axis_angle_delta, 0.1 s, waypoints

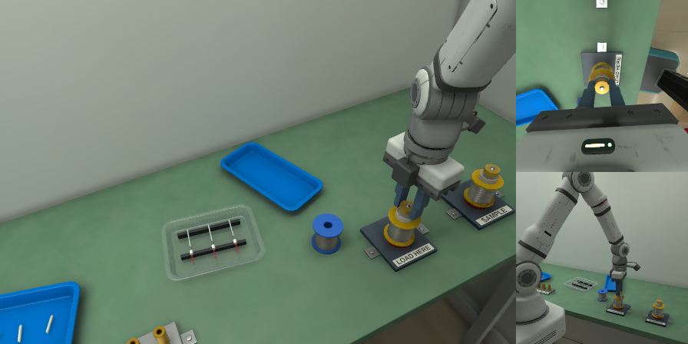R 489 -147 100, 0 0 -100, -96 -26 0, 25. Base. Camera 113 195 608, 72 -16 -68, -26 -96 -5

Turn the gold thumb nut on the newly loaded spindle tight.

position: 0.0 0.1 0.0; rotation: 0.00 0.00 -1.00 40.8; gripper: 1.7
base: -0.1 0.0 0.0
